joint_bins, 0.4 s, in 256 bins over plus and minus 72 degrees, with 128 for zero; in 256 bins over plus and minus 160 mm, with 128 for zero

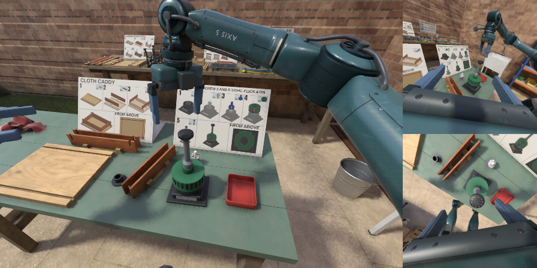R joints 106 13 -85 67 -74 101 32, 513 -29 1122, -4 9 -100, 43 -90 -10, 110. L joints 35 53 -3 82 -49 82 -60, 504 316 1142, 28 -96 -7, -96 -29 2, 110. Torso joints 396. Base. Camera 115 -16 1340, 80 -15 -59, -19 -98 0

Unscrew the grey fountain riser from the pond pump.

133 127 120 124 128 129 129 255 128 128 128 128 128 128 128 255 128 128 128 128
